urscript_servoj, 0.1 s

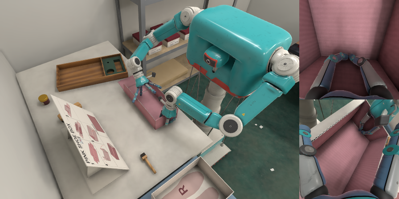R joints 19 46 -30 104 88 -69 30, 386 -188 69, -1 71 -71, 100 1 -1, 126, tips 0 -97 107, 104 0 100, 0 101 104, -103 0 102. L joints 48 8 -62 87 40 -94 119, 385 -11 18, 10 -3 -99, -71 -70 -6, 10, tips 0 9 127, 12 0 124, 0 -14 125, -15 0 126. Torso joints 502. Base. Camera 829 448 927, -38 -54 -75, -81 58 0
servoj([0.3369, 0.8094, -0.5183, 1.8069, 1.5359, -1.2110, 0.5153]) # right
rq_move(0) # right
set_thumb([0.000, -0.097, 0.107]) # right
set_index([0.104, 0.000, 0.100]) # right
set_middle([0.000, 0.101, 0.104]) # right
set_ring([-0.103, 0.000, 0.102]) # right
servoj([0.8347, 0.1422, -1.0825, 1.5110, 0.7009, -1.6387, 2.0812]) # left
rq_move(235) # left
set_thumb([0.000, 0.009, 0.127]) # left
set_index([0.012, 0.000, 0.124]) # left
set_middle([0.000, -0.014, 0.125]) # left
set_ring([-0.015, 0.000, 0.126]) # left
set_torso([0.502])
set_base([0.000, 0.000, 0.0000])

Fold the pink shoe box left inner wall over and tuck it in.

servoj([0.3320, 0.8032, -0.5172, 1.7944, 1.5407, -1.2054, 0.4973]) # right
set_thumb([-0.001, -0.093, 0.110]) # right
set_index([0.105, 0.000, 0.099]) # right
set_ring([-0.102, 0.000, 0.102]) # right
servoj([0.8272, 0.1323, -1.1001, 1.4768, 0.6872, -1.6145, 2.0767]) # left
rq_move(230) # left
set_thumb([0.000, 0.021, 0.128]) # left
set_index([0.013, 0.000, 0.124]) # left
set_middle([0.000, -0.006, 0.121]) # left
set_ring([-0.008, 0.000, 0.122]) # left
set_torso([0.501])
